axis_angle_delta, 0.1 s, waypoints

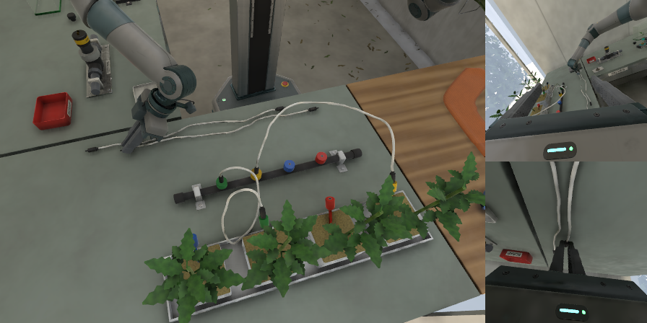R 547 -646 29, -3 -68 -73, 100 -5 1, 10. L 564 40 355, 6 -98 -19, -95 0 -31, 128. Camera 1051 -488 676, -47 17 -87, 33 94 1

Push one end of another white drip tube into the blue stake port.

right position: 1.1 0.3 4.7; rotation: 0.91 -0.41 -0.08 17.8; gripper: 0.0
left position: -0.1 0.0 0.0; rotation: -0.47 -0.88 0.12 0.1
